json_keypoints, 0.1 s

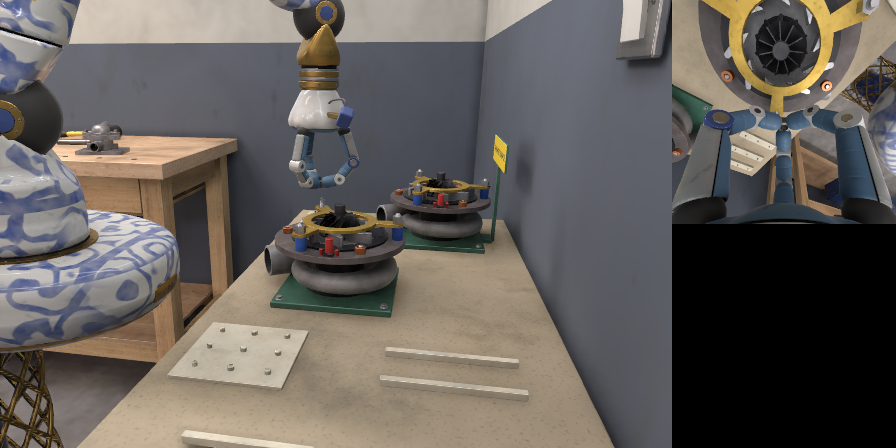R 412 197 145, -1 0 -100, -99 -10 1, 8, tips 0 -12 132, 11 6 132, -11 6 131. Base. Camera 580 -574 317, -17 94 -28, 98 18 1
{"arm": {"points": [413.0, 196.5, 265.4, 426.2, 198.0, 145.3, 398.4, 195.1, 145.5], "thumb": [0.0, -11.5, 131.6], "index": [10.5, 5.6, 131.6], "middle": [-11.1, 5.8, 131.5]}, "base": [0.0, 0.0, 0.000]}

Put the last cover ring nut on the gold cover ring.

{"arm": {"points": [413.0, 211.9, 253.1, 422.6, 214.0, 133.1, 403.0, 210.0, 133.2], "thumb": [0.0, -4.4, 126.6], "index": [0.3, -2.0, 122.7], "middle": [-0.2, 0.8, 123.5]}, "base": [0.1, -0.1, 0.000]}
